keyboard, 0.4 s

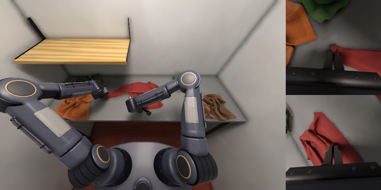R 29 636 400, 39 77 50, -47 64 -61, 4. L -339 640 482, -23 90 37, 84 -1 54, 5. Base. Head 0 52. Camera 1469, 0 79 61, 100 0 0

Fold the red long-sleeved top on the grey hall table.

R> d1 w1 x4 L> z2
